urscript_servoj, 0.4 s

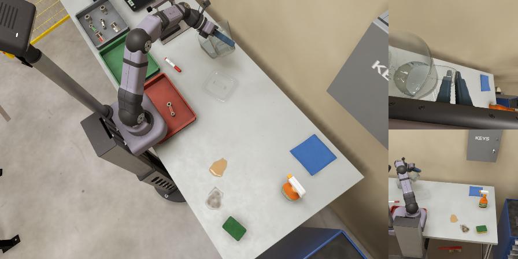R joints -28 37 84 -57 60 54, 625 74 250, 50 -55 -67, -10 -80 59, 10. Torso joints 907. Camera 169 -590 1292, 6 36 -93, 82 -55 -16
servoj([-0.4825, 0.6408, 1.4725, -0.9907, 1.0404, 0.9416])
rq_move(236)
set_torso([0.907])

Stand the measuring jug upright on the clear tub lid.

servoj([-0.3533, 0.4300, 1.8027, -0.8682, 0.7446, 1.1850])
rq_move(255)
